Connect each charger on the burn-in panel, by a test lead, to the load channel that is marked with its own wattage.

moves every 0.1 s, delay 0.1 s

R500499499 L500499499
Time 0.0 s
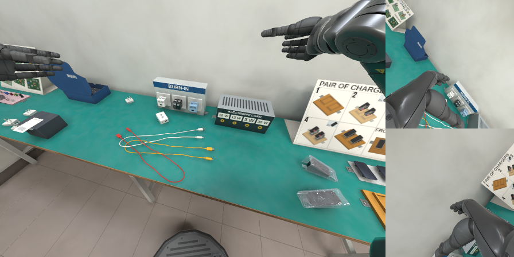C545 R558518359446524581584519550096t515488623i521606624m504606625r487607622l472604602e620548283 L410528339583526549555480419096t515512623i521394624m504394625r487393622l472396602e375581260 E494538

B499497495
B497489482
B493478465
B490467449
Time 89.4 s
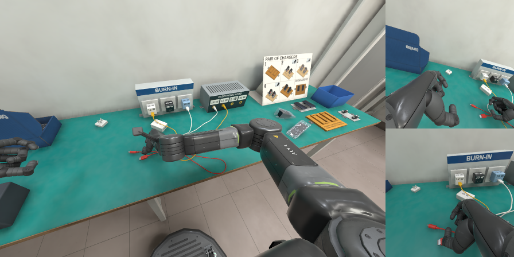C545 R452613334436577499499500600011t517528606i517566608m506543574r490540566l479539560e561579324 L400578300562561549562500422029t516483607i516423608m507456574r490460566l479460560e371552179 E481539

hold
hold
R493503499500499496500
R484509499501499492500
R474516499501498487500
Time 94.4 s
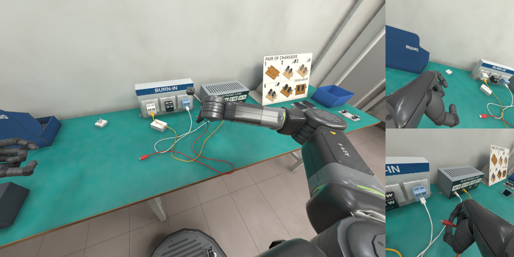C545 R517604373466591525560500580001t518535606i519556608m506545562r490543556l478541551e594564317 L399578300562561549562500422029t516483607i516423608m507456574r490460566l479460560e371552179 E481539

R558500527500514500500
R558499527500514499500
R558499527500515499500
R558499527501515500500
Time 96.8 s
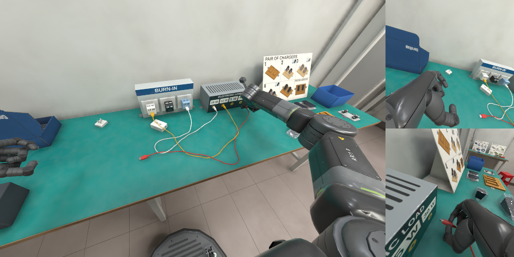C545 R585618415486591540595500532000t519535606i519555608m506545562r490543556l478542550e597566314 L399578300562561549562500422029t516483607i516423608m507456574r490460566l479460560e371552179 E481539

R500499499
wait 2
R499499505500498500500
R497499510500497500500
R495498514500496500500
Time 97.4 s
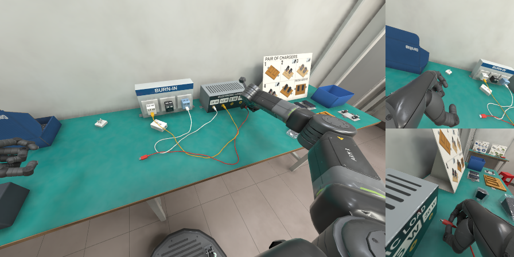C545 R585618417486591540594500534000t519535606i519555608m506545562r490543556l478542550e595566315 L399578300562561549562500422029t516483607i516423608m507456574r490460566l479460560e371552179 E481539

R495498514500496500500
R497498511500497500500
R497499508
R499499504
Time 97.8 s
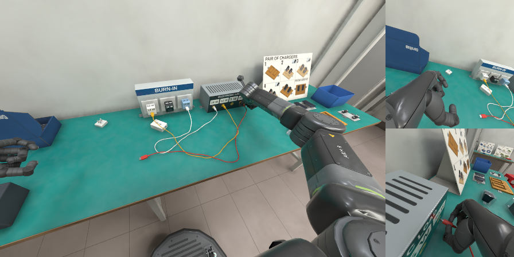C545 R583618421484591539593500538000t519535606i519555608m506545562r490543556l478542550e591567318 L399578300562561549562500422029t516483607i516423608m507456574r490460566l479460560e371552179 E481539

R499500502
R500500501
R499500501t500507497i501493495
R499500501t501508497i502492495
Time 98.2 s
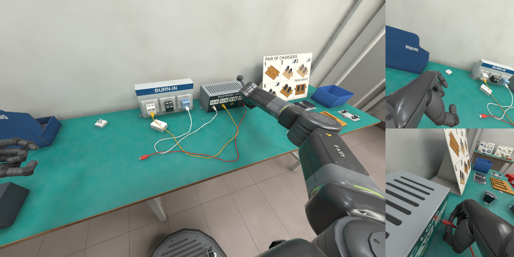C545 R583618422484591539593500538000t518535606i519555608m506545562r490543556l478542550e590567318 L399578300562561549562500422029t516483607i516423608m507456574r490460566l479460560e371552179 E481539

Rt501510496i502490494
Rt501511495i502489493
Rt502512494i503488492
Rt502513493i502486491
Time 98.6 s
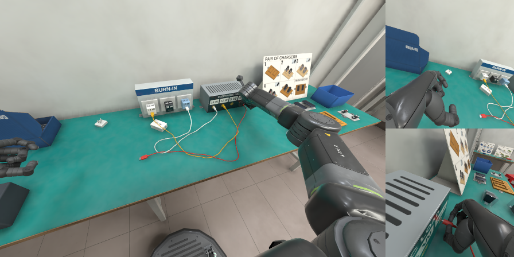C545 R583619422484591539593500537000t518535606i522556609m506545562r490543556l478542550e590567318 L399578300562561549562500422029t516483607i516423608m507456574r490460566l479460560e371552179 E481539

hold
Ri503487491
Rt502515492i503485490l500499501
R499498501t503517490i504483488
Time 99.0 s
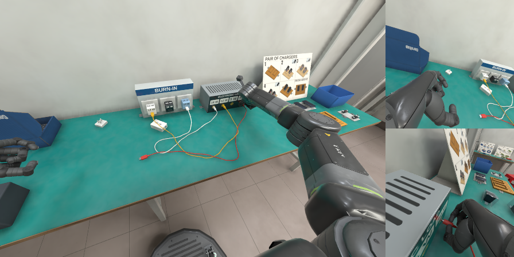C545 R583618422484591539593500538000t518535606i519556608m506545562r490543556l478542550e590567318 L399578300562561549562500422029t516483607i516423608m507456574r490460566l479460560e371552179 E481539

R498497501500502500500t503518490i504482487
R497496501500503500500
R497497501500504500500
R497497502500504500500
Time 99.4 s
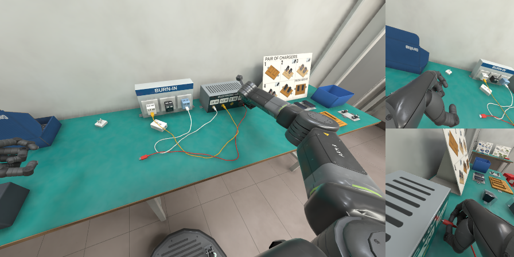C545 R583618422485591539594500535000t517535606i519556608m506545562r490544556l478541551e588567319 L399578300562561549562500422029t516483607i516423608m507456574r490460566l479460560e371552179 E481539

R497498502500504500500
R497498502501503500500
R497498503501502500500
R496499504503501501500
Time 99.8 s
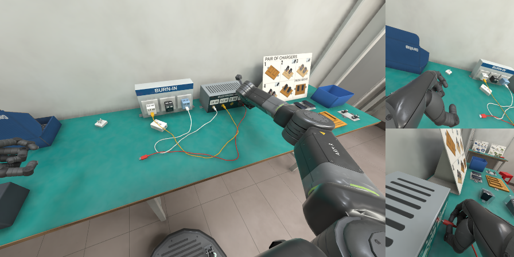C545 R582618423487591540595500530000t517536606i519556608m506545562r490544556l478541551e586567320 L399578300562561549562500422029t516483607i516423608m507456574r490460566l479460560e371552179 E481539

R496499504505501502500
R495499504503503501500
R494497504499505500500
R494496505492505498500
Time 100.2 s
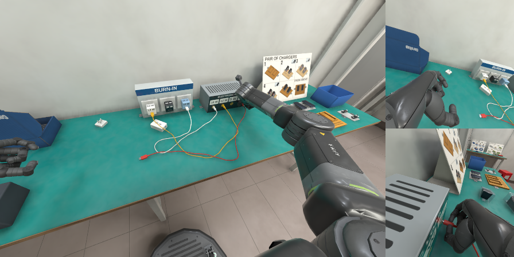C545 R582618424488590543596500526000t516536606i519556608m506545562r490544556l478541551e585567321 L399578300562561550562501422029t516483607i516423608m507456574r490460566l479460560e370552179 E481539

R494495505489502497500
R495495506491497497500
R496497506497494499500
R496499506505494502500
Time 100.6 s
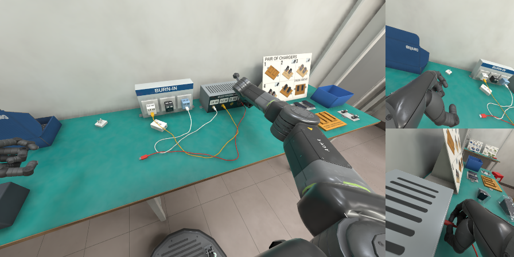C545 R582618424492594533597499526000t516536606i519556608m506545562r490544556l478541551e578566324 L399578300562561550562500422029t516483607i516423608m507456574r490460566l479460560e371552179 E481539

R496501505510497503500
R496500504508500503500
R495499504
R497499503502499501500
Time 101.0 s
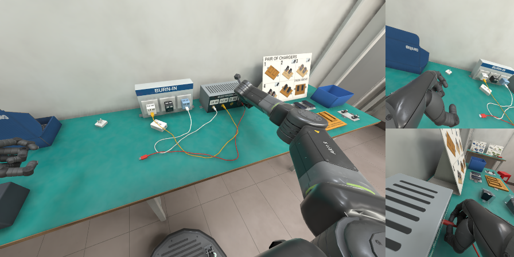C545 R581618425488590541596500528000t516536606i519556608m506545562r490544556l478541551e583567322 L399578300562561550562501422029t516483607i516423608m507456574r490460566l479460560e370552180 E481539

R499499502504496501500
R501499500506495502500
R502498499506495502500
R501498499
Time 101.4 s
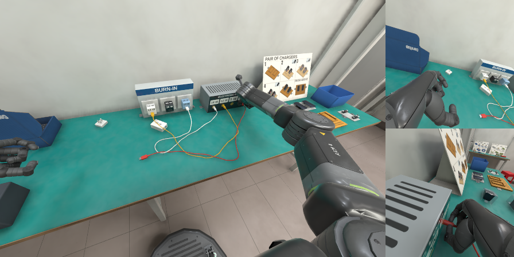C545 R582618424485588545595499532000t517536606i519556608m506545562r490544556l478541551e587567320 L399578300562561549562500422029t516483607i516423608m507456574r490460566l479460560e371552179 E481539

R500498499502499501500
hold
hold
hold
R500498500t502509495i502490494
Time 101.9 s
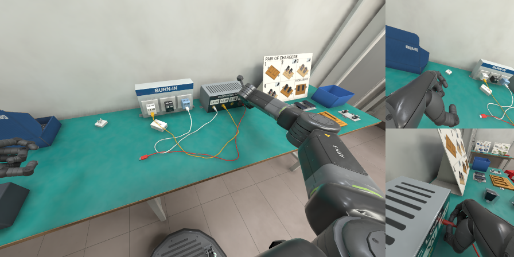C545 R582618424484587547594500534000t517535606i519556608m506545562r490544556l478541551e590568318 L399578300562561549562500422029t516483607i516423608m507456574r490460566l479460560e371552179 E481539

R499498501t499500500i500499500
Rt500499500i500501500
Rt500498500i500502500
Rt501498501i500502500
R500498499t501497501i500503499
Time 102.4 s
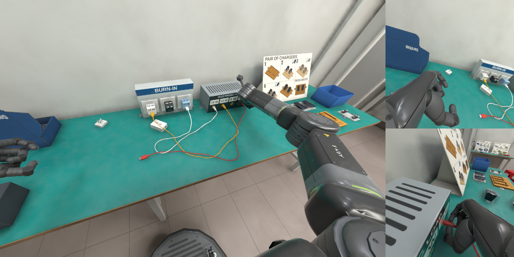C545 R582618425484587547594500534003t517534606i518558609m506545562r490544556l478541551e590567318 L399578300562561549562500422029t516483607i516423608m507456574r490460566l479460560e371552179 E481539

R502487495501500500500t500492500i499511499m500499504r500498504l501498502
R504476490503500501500m500499506r500499503l501498503
R507470479508500503500t500496499i499506500m500500506r500498507l501499505
R506474468512499505500m500500506r500499504l500499504
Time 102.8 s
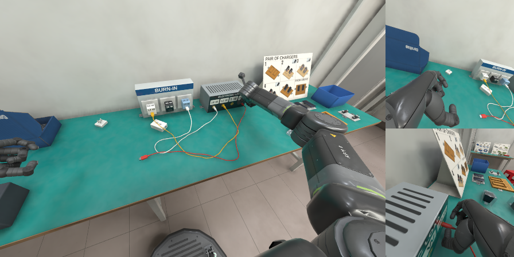C545 R582612423483585549594500534015t517526607i517568608m506544567r490542559l478540554e593566317 L399578300562561549562500422029t516483607i516423608m507456574r490460566l479460560e371552179 E481539

R492481459512494506500m500500506r499500504l500500502
R474486457509487506500r500500502l500500502
R458491459505481506500r500500502
R451495463503479505500m500500501r500500502l501500502
